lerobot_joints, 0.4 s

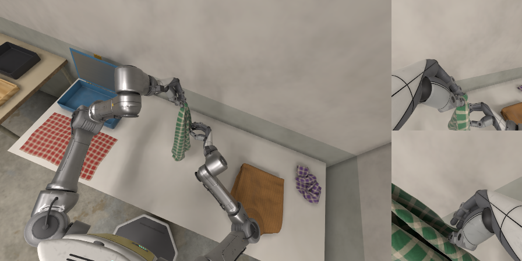R joints 42 42 -37 122 28 -49 115, 672 -37 1172, 20 93 -31, 98 -21 0, 15, tips 16 36 134, 24 66 135, 7 67 135, -11 66 132. L joints 83 37 -23 108 68 -100 86, 636 16 1393, -1 -57 -82, -100 1 0, 0, tips 17 -44 135, 24 -56 136, 6 -53 135, -11 -51 132. Torso joints 754. Base. Camera 222 -115 1982, 48 6 -87, 35 -93 14
{"right_j1.pos": 42.4, "right_j2.pos": 42.1, "right_j3.pos": -36.7, "right_j4.pos": 121.8, "right_j5.pos": 28.3, "right_j6.pos": -48.6, "right_j7.pos": 115.4, "right_grip.pos": 14, "right_thumb_x.pos": 16.2, "right_thumb_y.pos": 36.0, "right_thumb_z.pos": 134.0, "right_index_x.pos": 24.3, "right_index_y.pos": 66.5, "right_index_z.pos": 135.1, "right_middle_x.pos": 6.6, "right_middle_y.pos": 67.0, "right_middle_z.pos": 135.4, "right_ring_x.pos": -11.1, "right_ring_y.pos": 65.9, "right_ring_z.pos": 131.6, "left_j1.pos": 83.4, "left_j2.pos": 36.6, "left_j3.pos": -23.3, "left_j4.pos": 107.5, "left_j5.pos": 68.0, "left_j6.pos": -100.3, "left_j7.pos": 85.8, "left_grip.pos": 0, "left_thumb_x.pos": 17.4, "left_thumb_y.pos": -44.5, "left_thumb_z.pos": 135.1, "left_index_x.pos": 24.4, "left_index_y.pos": -56.2, "left_index_z.pos": 136.2, "left_middle_x.pos": 5.6, "left_middle_y.pos": -53.1, "left_middle_z.pos": 135.5, "left_ring_x.pos": -11.4, "left_ring_y.pos": -51.1, "left_ring_z.pos": 131.5, "t1.pos": 753.7, "forward.pos": 0.0, "left.pos": 0.0, "turn_left.pos": 0.0}

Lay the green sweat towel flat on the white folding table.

{"right_j1.pos": 42.3, "right_j2.pos": 42.2, "right_j3.pos": -36.7, "right_j4.pos": 122.0, "right_j5.pos": 28.2, "right_j6.pos": -48.7, "right_j7.pos": 115.4, "right_grip.pos": 8, "right_thumb_x.pos": 16.4, "right_thumb_y.pos": 39.3, "right_thumb_z.pos": 134.0, "right_index_x.pos": 24.4, "right_index_y.pos": 64.3, "right_index_z.pos": 135.2, "right_middle_x.pos": 6.5, "right_middle_y.pos": 63.6, "right_middle_z.pos": 135.3, "right_ring_x.pos": -11.1, "right_ring_y.pos": 62.6, "right_ring_z.pos": 131.5, "left_j1.pos": 83.4, "left_j2.pos": 36.6, "left_j3.pos": -23.3, "left_j4.pos": 107.5, "left_j5.pos": 68.0, "left_j6.pos": -100.3, "left_j7.pos": 85.8, "left_grip.pos": 0, "left_thumb_x.pos": 20.2, "left_thumb_y.pos": -68.1, "left_thumb_z.pos": 125.6, "left_index_x.pos": 21.6, "left_index_y.pos": -41.7, "left_index_z.pos": 130.2, "left_middle_x.pos": 5.5, "left_middle_y.pos": -47.0, "left_middle_z.pos": 132.4, "left_ring_x.pos": -11.4, "left_ring_y.pos": -51.4, "left_ring_z.pos": 131.5, "t1.pos": 753.7, "forward.pos": 0.1, "left.pos": -0.2, "turn_left.pos": 0.0}
